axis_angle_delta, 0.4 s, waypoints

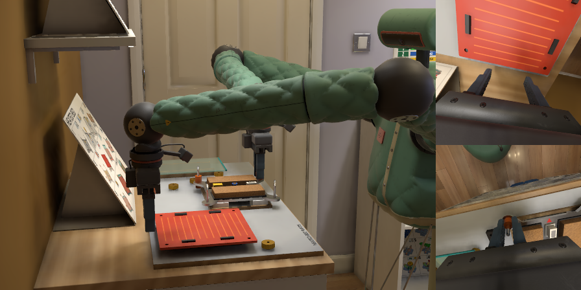R 573 99 53, 0 0 -100, -3 100 0, 16. L 885 439 65, 0 0 -100, -2 100 0, 70. Base. Camera 899 1602 501, -14 -96 -23, -99 14 -1

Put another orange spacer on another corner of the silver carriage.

right position: -0.1 0.0 0.0; rotation: 0.29 0.07 -0.96 0.5; gripper: 3.2
left position: 0.0 0.1 0.0; rotation: -0.20 0.97 -0.13 0.2
base: 0.0 0.0 0.0
